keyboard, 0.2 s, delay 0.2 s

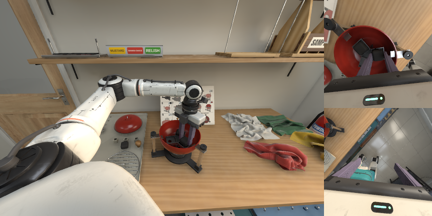R 308 129 -43, 0 100 0, 64 0 -77, 128. L 116 402 388, 0 100 0, 63 0 -78, 42. Base. Head 50 30. Camera 1386, 0 50 87, 100 0 0

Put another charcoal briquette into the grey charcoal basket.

L> f5 x5
